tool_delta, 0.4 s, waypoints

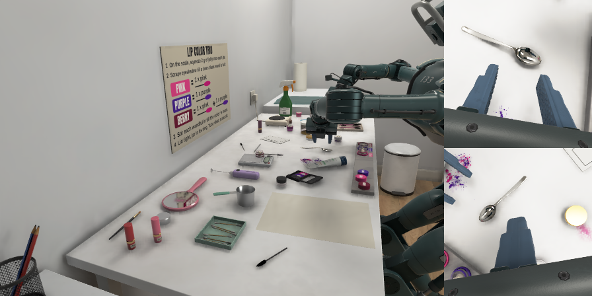R 448 316 1313, -53 83 -21, -35 1 94, 0. L 385 388 1178, 25 76 59, 92 0 -39, 46. Base. Camera 458, -2 32 95, 100 5 0

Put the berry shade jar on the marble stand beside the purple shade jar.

R500500500 L442357443537499457500 B500500500
